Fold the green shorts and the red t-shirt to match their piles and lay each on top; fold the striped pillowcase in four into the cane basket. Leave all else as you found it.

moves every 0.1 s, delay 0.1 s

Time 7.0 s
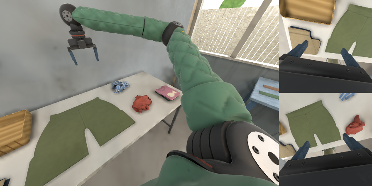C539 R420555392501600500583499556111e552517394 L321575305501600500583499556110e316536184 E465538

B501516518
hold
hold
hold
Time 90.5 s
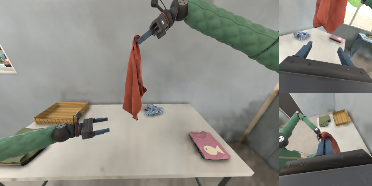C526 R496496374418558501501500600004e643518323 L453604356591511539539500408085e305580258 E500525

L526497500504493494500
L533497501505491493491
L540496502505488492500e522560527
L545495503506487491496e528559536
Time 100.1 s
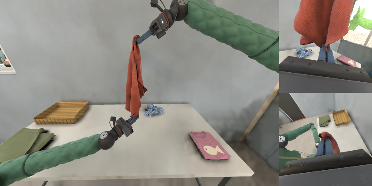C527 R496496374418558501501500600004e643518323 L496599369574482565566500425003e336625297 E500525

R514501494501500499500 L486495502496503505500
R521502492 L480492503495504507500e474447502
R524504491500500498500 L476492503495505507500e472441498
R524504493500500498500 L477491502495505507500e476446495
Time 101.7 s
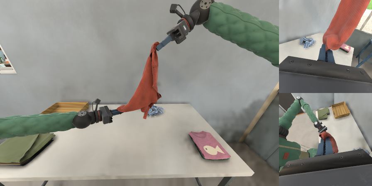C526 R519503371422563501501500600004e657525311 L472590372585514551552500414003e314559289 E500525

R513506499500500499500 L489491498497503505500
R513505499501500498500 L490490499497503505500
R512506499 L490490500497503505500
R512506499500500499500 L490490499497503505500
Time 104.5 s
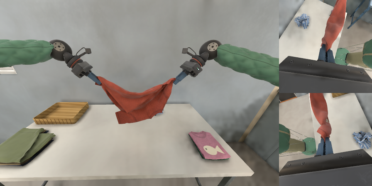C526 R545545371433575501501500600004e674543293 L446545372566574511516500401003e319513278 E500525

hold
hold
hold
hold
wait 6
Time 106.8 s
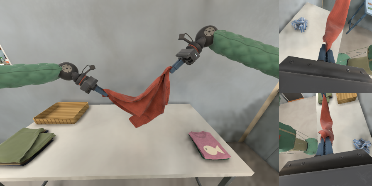C526 R537528371431572493490500599004e668538302 L453565372576564512516500401003e316526281 E500525

R480473499500493502500 L521535498502500491500
R479474499500492502500 L523534498502500491500
R478476499500492502500 L526533497502500490500
R477477500499493502500e476491524 L528531497502500490500e508521526
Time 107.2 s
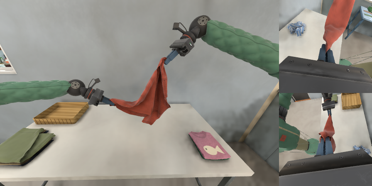C526 R529518371430570485479500598004e660533311 L462580372584553514516500401003e316533286 E500525

R476479500499493502500e475491524 L530530496502500491500
R476480499500493502500e474493524 L532527496502500491500
R478484499500493502500e475496523 L532525495501500492500
R480487500500494502500e478497520 L528521495501500493500
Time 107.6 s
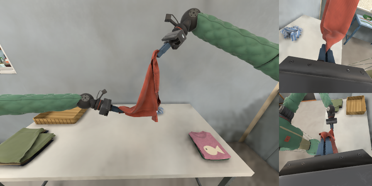C527 R519509372431569478469500595004e651528319 L474592370590541514516500401003e319541295 E500525

R485490500500495502500e482499516 L523514496501500494500e508531521
R490493499e486500513 L517510497501500496506e506532514
R496496498500498501500e491502508 L508504498501499497500e503525508
L503499498501500498517e500517503
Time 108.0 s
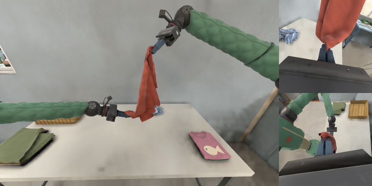C527 R513506372431567474464500593004e645527324 L482599369593534515516500401008e322552302 E500525

L499500498e499514501
R502498498500498500500 L497500499500500499515e499515500
R501498499 L495502499
R500499499499498500500 L492505499501500498515
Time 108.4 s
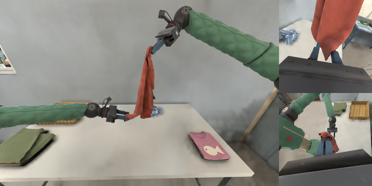C527 R513507372431567472462500592004e644527325 L481600369593532515516500401035e321557302 E500525

R501498499500497500500 L487507501501502496500e495532491
R501498499500496500500 L481509504501505494514e495539489
R501498499500496500500 L473512509501507493500e495540487
R501498499500496500500 L468515513501507492500e497537488
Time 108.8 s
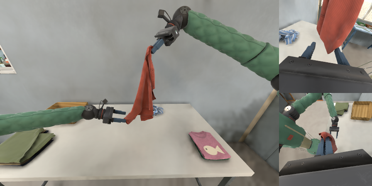C527 R512506372433567469458500591004e643527327 L475603371596527511512500401064e318567297 E500525

R501498498500496501500 L466515516500508492510e499532492
R501498498500495501500 L466513519500510492500
R502498498500495500500 L469509520501511493504e507531505
R502498499500495500500 L472506521500511494500e510532509
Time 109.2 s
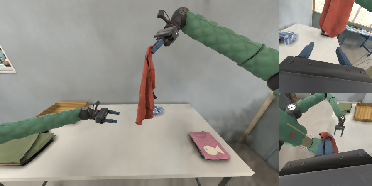C527 R513506372434567465453500588004e642528328 L461609378599516499499499400078e317579292 E500525

R502498498500496500500 L476504519500510495500e512530512
R502498498500497500500 L482501515500507496500e512523513
L490500510500505497500e510517511
L496498504
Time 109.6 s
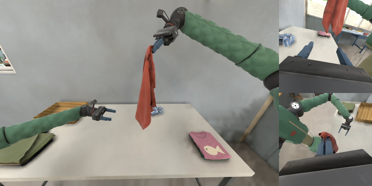C527 R513506372437567461448500586004e640528329 L451611386599509485485500401078e320591294 E500525

L500498500500501500503
hold
R501498499 L502499499
hold
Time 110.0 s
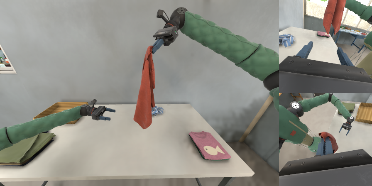C527 R513506372437567461448500586004e640528330 L450611387598508485484500401081e320591294 E500525

hold
hold
hold
hold
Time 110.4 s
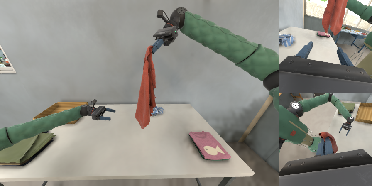C527 R513506372437567461448500586004e640528330 L450612387598508485485500401081e321591294 E500525

hold
R502498497
hold
hold
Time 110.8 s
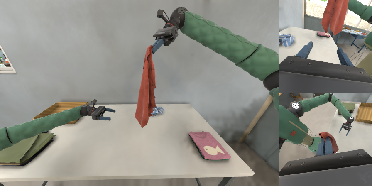C527 R513506372437567461448500586004e640528329 L450612387598508485485500401081e321591294 E500525

hold
R502499499
hold
hold
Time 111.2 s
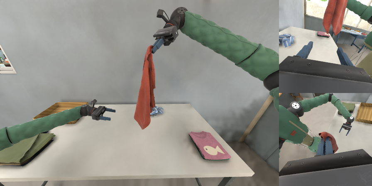C527 R513506372437567461448500586004e640528329 L450612387598508485485500401081e321591294 E500525

hold
hold
hold
hold
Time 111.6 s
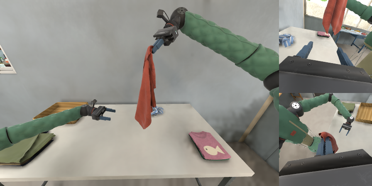C527 R513506372437567461448500586004e640528329 L450612387598508485485500401081e321591294 E500525

hold
hold
hold
hold
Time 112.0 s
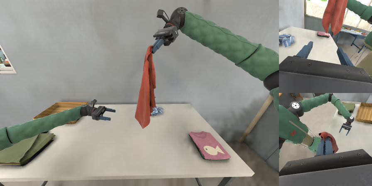C527 R513506372437567461448500586004e640528329 L450612387598508485485500401081e321591294 E500525

hold
hold
hold
hold
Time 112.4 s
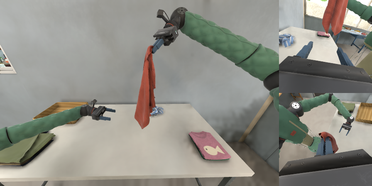C527 R513506372437567461448500586004e640528329 L450612387598508485485500401081e321591294 E500525

hold
hold
hold
hold
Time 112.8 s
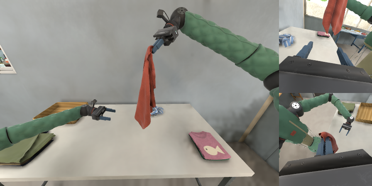C527 R513506372437567461448500586004e640528329 L450612387598508485485500401081e321591294 E500525

hold
hold
L508498499500500500497e507511508
L516498499500501499493e512520512
L527498498500503499500e519531517
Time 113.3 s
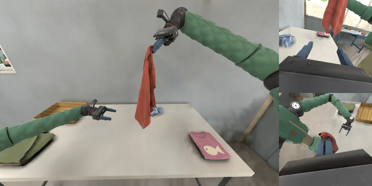C527 R513506372437567461448500586004e640528330 L452611387598508484484500401081e321592295 E500525

L534497498500504499489e524535521
L539497498500505498500e529540523
L539497498499504498495e532541523
L540497498499504498500e534541522
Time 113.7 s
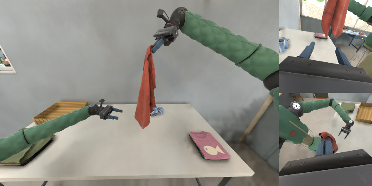C527 R513506372437567461448500586004e640528329 L466611386597506478478500402065e329605301 E500525

L537497498500504498500e535540520
L528497499500503498500e529531516
L519498499500502499500e522522511
L509498499
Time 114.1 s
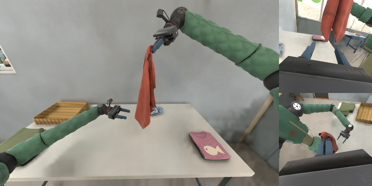C527 R513506372437567461448500586004e639527329 L479610386596503473473500404065e340619307 E500525

hold
hold
hold
hold
hold
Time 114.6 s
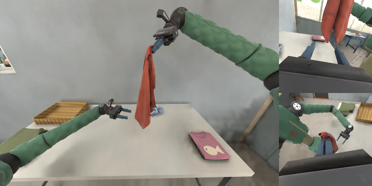C527 R513506372437567461448500586004e639528329 L480610386596503473473500404065e342621308 E500525

L500499500
hold
L500499499
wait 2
L507498496500499500497e509512502
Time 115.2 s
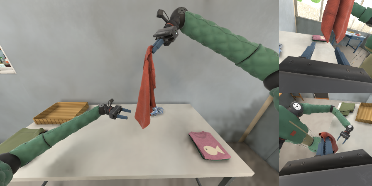C527 R513506372437567461448500586004e639528329 L480611386596503473473500404065e342621308 E500525

L514498493500498500496e514520501
L522499490500497500500
R501498498 L527497489500496500497
L529498490500495500500
